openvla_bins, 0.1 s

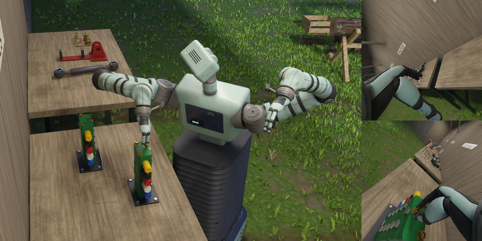R -136 93 1651, -5 86 50, 8 50 -86, 2, tips 13 28 105, 15 49 106, 6 38 58. L 314 26 1478, -18 96 22, 42 -13 90, 81, tips 13 11 103, 20 -88 105, 5 -90 105. Base. Camera 1157, 4 -86 -51

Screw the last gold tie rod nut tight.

128 128 128 128 128 128 21 128 126 128 128 130 128 128 128 128 128 128 128 128 128 128 255 128 128 128 128 128 128 128 128 128 128 128 128
